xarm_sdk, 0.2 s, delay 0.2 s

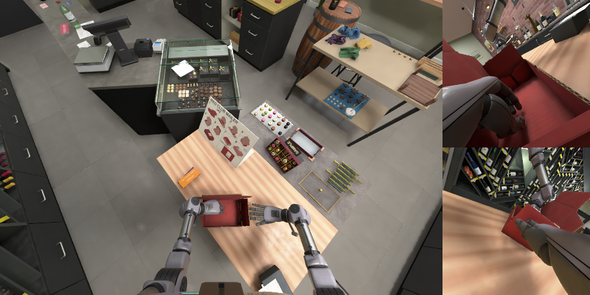R 201 -243 925, 2 21 -98, 8 97 21, 29, tips 56 104 74, 31 146 92, 5 150 107, -20 145 97, -44 122 86. L 235 20 900, 2 -28 -96, -9 96 -28, 13, tips 16 -35 123, 22 -64 125, 5 -63 125, -11 -40 66, -27 -38 60. Base. Head 0 66. Camera 220 0 1886, 41 0 -91, 0 -100 0
right.set_servo_cartesian([200.8, -243.4, 925.5, 167.9, 0.0, 175.2])
right.set_gripper_position(257)
right.move_thumb(55.7, 104.1, 74.1)
right.move_index(30.8, 146.5, 91.6)
right.move_middle(5.0, 149.8, 106.6)
right.move_ring(-20.1, 144.9, 97.5)
right.move_little(-44.3, 122.2, 85.6)
left.set_servo_cartesian([234.5, 20.5, 899.7, -163.6, -0.3, -175.0])
left.set_gripper_position(112)
left.move_thumb(16.3, -35.4, 122.9)
left.move_index(21.9, -63.6, 125.1)
left.move_middle(5.0, -62.7, 125.2)
left.move_ring(-11.3, -39.8, 66.2)
left.move_little(-27.1, -37.8, 59.5)
base.move(0.0, 0.0, 0.0)
head.move(0.0, 66.0)

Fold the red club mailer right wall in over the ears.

right.set_servo_cartesian([201.4, -241.3, 927.4, 167.9, 0.2, 175.6])
right.set_gripper_position(258)
right.move_thumb(55.8, 104.6, 74.4)
right.move_index(30.7, 143.9, 96.6)
right.move_middle(5.0, 154.6, 99.9)
right.move_ring(-20.2, 144.6, 96.9)
right.move_little(-44.4, 122.2, 85.7)
left.set_servo_cartesian([233.1, 16.7, 892.5, -163.0, -0.1, -174.9])
left.set_gripper_position(254)
left.move_thumb(12.2, -20.0, 125.9)
left.move_index(21.7, -63.0, 125.2)
left.move_middle(5.0, -62.8, 124.8)
left.move_ring(-11.3, -40.2, 66.2)
left.move_little(-27.1, -37.4, 59.7)
base.move(-0.2, -0.1, 0.0)
head.move(0.0, 66.1)
